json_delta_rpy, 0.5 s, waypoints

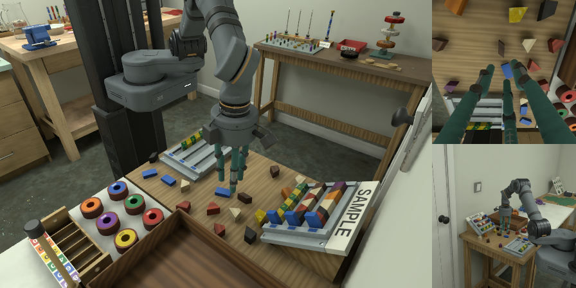R 539 -126 58, -1 -1 -100, 69 -72 0, 40. Base. Camera 829 -522 531, -52 61 -59, 76 64 -1

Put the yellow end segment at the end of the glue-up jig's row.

{"arm": {"position": {"x": 89.2, "y": -15.9, "z": -15.3}, "rotation": {"roll": -0.3, "pitch": -0.8, "yaw": -27.5}}, "base": {"forward": 0.0, "left": -0.1, "turn_left": 0.0}}
